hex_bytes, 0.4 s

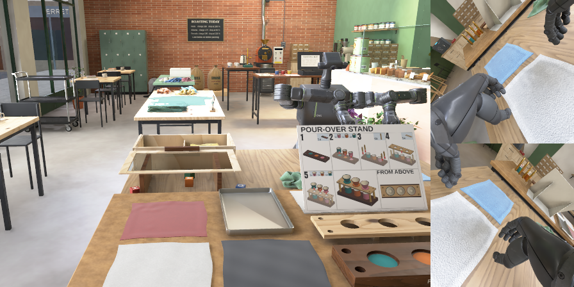R 708 479 1942, 1 100 -3, 20 -3 -98, 36, tips 15 21 124, 21 72 125, 4 73 125, -12 73 122, -28 75 109. L 918 480 1945, -1 100 -3, 17 3 99, 35, tips 15 -22 125, 21 -72 125, 4 -72 125, -13 -73 122, -27 -74 110. Base. Camera 1391, 0 26 97, 100 0 0

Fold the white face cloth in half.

8DF793ACE7FF8018CDA0080080080080080080080080080080080080080080080077C8B6AD18027F873EA12800800800800800800800800800800800800800800800800800800
